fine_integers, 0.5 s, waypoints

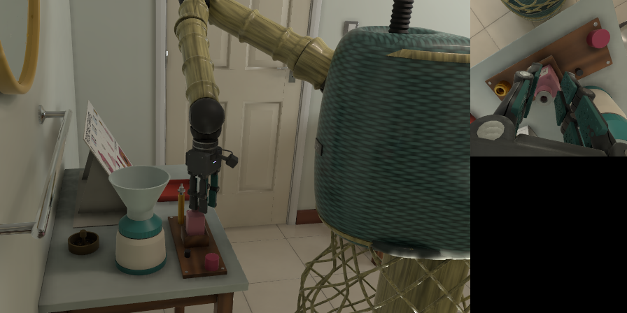R 475 -42 138, 0 -1 -100, 59 81 -1, 31. Camera 527 1056 678, -11 -93 -35, -99 9 6
47450,-4244,13779,9688,29865,-133,3070

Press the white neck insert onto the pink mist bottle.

49149,-5533,14723,9691,29867,-143,3073
